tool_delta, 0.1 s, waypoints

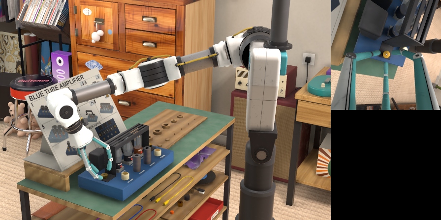R -221 903 1691, 38 90 20, 76 -18 -63, 39, tips 0 -26 199, 22 13 200, -23 13 200. Base. Camera 992, 0 37 93, 100 -1 0

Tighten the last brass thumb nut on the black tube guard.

R500500501500500500499t500500501i500500500m500500500 B500500500
